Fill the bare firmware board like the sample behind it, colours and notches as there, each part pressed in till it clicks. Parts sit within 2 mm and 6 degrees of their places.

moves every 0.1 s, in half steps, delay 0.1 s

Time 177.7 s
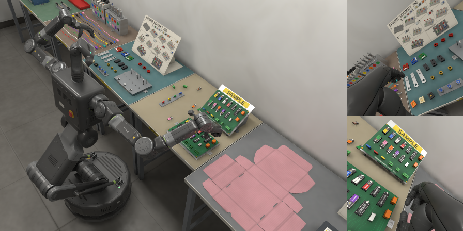C545 R565804520500600500577500564006t518532607i518562608m507544575r490540566l479539559e480784480 L363775710500600500429500429096t515512623i521394624m504394625r487393622l472396602e287775676

hold
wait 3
R498500504
R498500507
hold
hold
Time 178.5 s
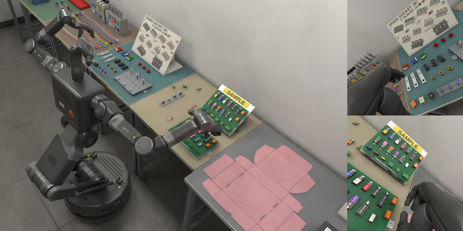C545 R564804521500600500577500564005t518532607i518561608m507544575r490540566l479539559e480784480 L363775710500600500429500429096t515512623i521394624m504394625r487393622l472396602e287775676

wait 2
R498498504
R496498511500496500500
R492498519500494500500
R487498529501490502500
R483496537503488500500
R480496545503484500500e505504506
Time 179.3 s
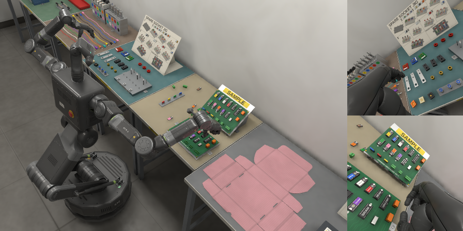C545 R562804525499600501573500568005t518532607i518561608m507544575r490540566l479539559e480784480 L363776710500600500429500429096t515512623i521394624m504394625r487393622l472396602e287775676

R475496551503480500500e506510508
R468494559503478500500e506510508
R464494563501476502500e508506509
R460492566503474503500e508504509
R455490568504472502500e508506509
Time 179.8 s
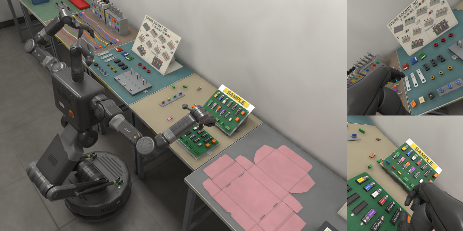C545 R555803539499600502560499580005t518532607i518561608m507544575r490540566l479539559e482785483 L363775710500600500429500429096t515512623i521394624m504394625r487393622l472396602e287775676

R450490569503472500500e509508511
R447488568502470499500e509506511
R445488565500470500500e509504511
R444488561500470500500e509504511
R443486557500470500500e509502511
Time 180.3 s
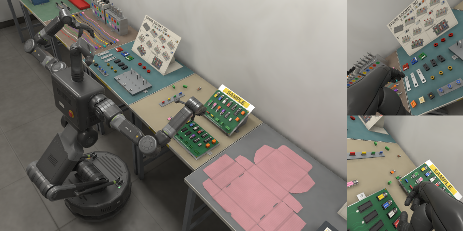C545 R543801554498600503540498592005t518532607i518561608m507544575r490540566l479539559e484786485 L363776710500600500429500429096t515512623i521394624m504394625r487393622l472396602e287775676

R444488551500472500500e510502512
R445488547499472498500e510500512
R447490540499474498500e510500512
R452490533499478498500e509498511
R459492528499482498500e508498509
